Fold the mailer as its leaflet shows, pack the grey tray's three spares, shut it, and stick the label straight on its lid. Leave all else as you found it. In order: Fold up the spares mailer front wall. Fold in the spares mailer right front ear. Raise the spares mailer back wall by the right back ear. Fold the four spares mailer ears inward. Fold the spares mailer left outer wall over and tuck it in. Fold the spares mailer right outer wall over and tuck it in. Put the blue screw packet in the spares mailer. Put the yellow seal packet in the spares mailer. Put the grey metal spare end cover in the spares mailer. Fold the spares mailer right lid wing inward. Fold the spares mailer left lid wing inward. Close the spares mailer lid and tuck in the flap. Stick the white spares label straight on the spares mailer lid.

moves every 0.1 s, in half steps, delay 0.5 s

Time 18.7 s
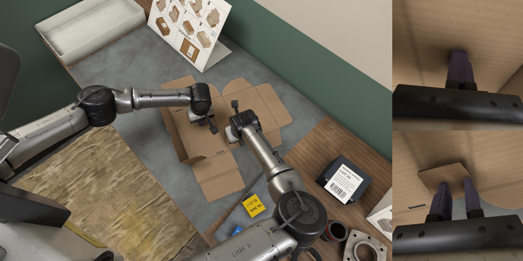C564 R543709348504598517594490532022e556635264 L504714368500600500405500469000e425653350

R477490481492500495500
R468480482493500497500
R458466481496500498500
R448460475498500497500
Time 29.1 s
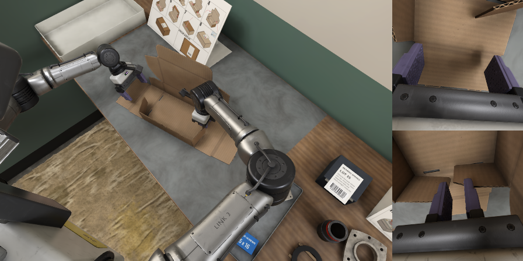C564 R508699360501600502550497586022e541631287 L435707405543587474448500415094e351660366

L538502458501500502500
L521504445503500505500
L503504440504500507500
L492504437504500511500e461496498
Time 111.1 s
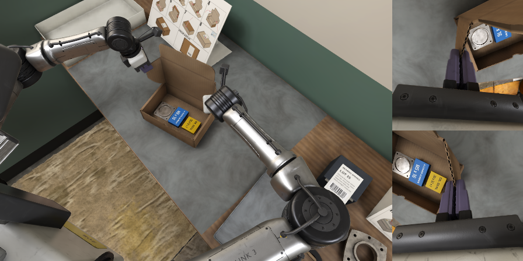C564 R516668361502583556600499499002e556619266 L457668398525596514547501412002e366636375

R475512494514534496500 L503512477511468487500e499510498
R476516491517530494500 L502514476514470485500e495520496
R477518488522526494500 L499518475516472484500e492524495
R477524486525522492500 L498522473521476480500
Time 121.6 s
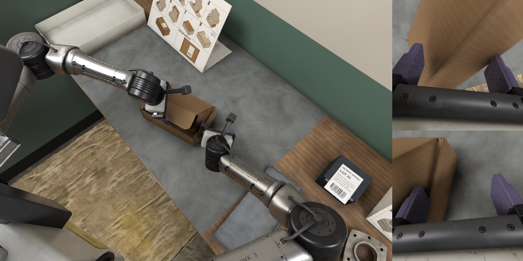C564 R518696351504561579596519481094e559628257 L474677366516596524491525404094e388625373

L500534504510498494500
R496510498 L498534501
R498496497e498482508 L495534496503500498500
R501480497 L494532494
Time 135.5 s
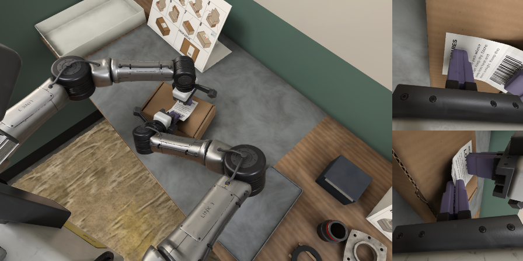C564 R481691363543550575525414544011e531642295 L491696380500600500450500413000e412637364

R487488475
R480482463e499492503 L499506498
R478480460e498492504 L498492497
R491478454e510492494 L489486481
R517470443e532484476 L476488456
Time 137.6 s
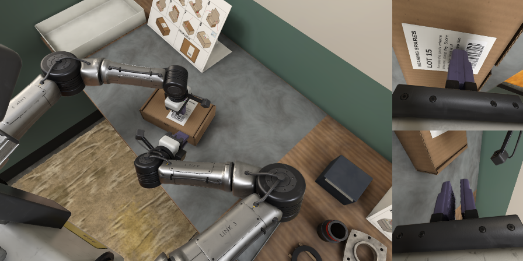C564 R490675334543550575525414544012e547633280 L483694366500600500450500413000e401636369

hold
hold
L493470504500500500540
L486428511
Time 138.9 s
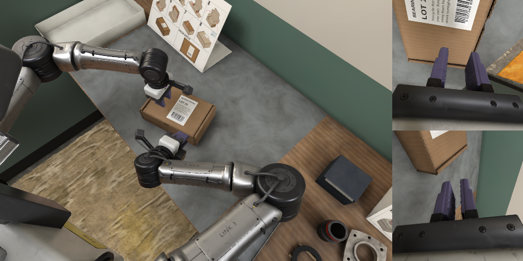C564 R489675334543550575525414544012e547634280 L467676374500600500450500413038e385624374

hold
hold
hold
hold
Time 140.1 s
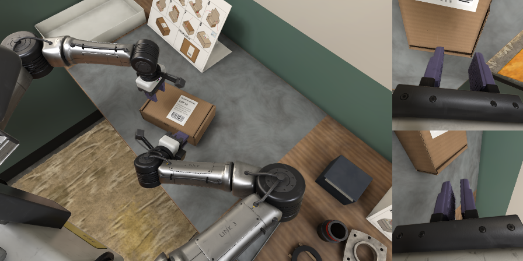C564 R490675334543550575525414544012e547633280 L465674375500600500450500413040e383624374

hold
hold
hold
hold
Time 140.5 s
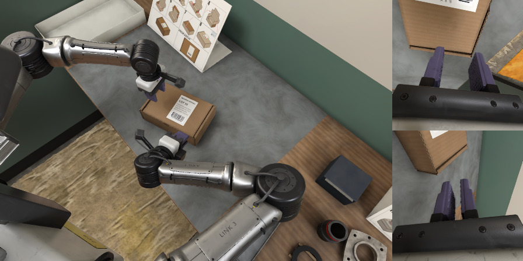C564 R490675334543550575525414544012e547633280 L465674375500600500450500413040e383624374

done
